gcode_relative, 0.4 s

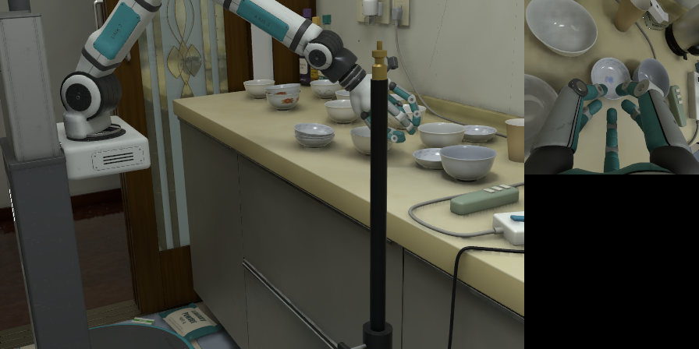R 650 -474 349, 59 -39 -71, -70 -67 -22, 32, tips 0 -24 147, 23 -8 146, 15 20 147, -14 20 146, -23 -8 147. Base. Camera -219 -1626 695, 39 87 -30, 91 -42 -5

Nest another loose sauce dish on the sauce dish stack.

G91 G1 X1.1 Y0.2 Z-3.4 A0.0 B0.0 C0.0 S32.9
